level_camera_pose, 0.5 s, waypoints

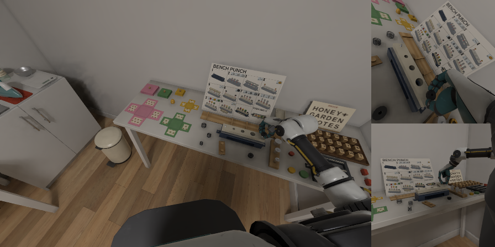R 411 624 448, 1 100 0, -17 0 99, 20, tips 15 27 124, 24 62 125, 6 62 125, -10 43 56, -22 42 51. Base. Camera 1517, 0 77 64, 100 0 0
R603656362501600500483500599020t500500500i500500500m500500500r500500500l500500500 B500500500

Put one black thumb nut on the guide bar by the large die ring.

R603657362501600500483500599006t501515496i499493498m500493497
